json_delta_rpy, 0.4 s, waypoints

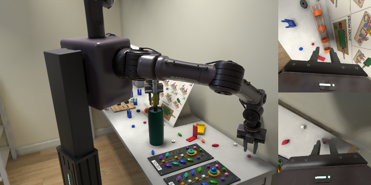R 479 -507 838, 20 3 -98, 20 -98 1, 28. L 476 77 924, 0 0 -100, 74 -67 0, 35. Base. Camera -490 -816 1460, 65 69 -33, 71 -70 -5

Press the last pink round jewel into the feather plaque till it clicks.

{"right": {"position": {"x": -0.9, "y": -0.1, "z": -19.3}, "rotation": {"roll": 0.1, "pitch": 0.1, "yaw": 4.5}, "grip": 0.00}, "left": {"position": {"x": -0.1, "y": 0.0, "z": 0.1}}, "base": {"forward": 0.0, "left": 0.1, "turn_left": 0.0}}
